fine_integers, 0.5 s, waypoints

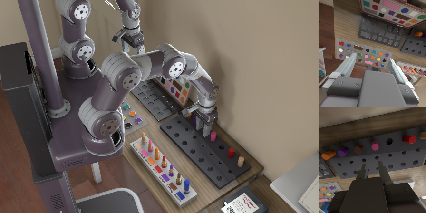R 471 -83 94, -2 -1 -100, 28 -96 1, 34. L 294 275 254, 1 0 -100, 35 -94 0, 94. Base. Camera -28 -1000 1260, 23 67 -71, 94 -33 -1
47117,-8313,9385,31007,4382,-285,3402,29380,27529,25370,-30921,-5527,-104,9400,0,0,0

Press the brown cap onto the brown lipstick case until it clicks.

50733,-3434,7585,31179,4269,-151,3402,29347,27516,25381,-30901,-5587,-122,9400,-30,-7,0
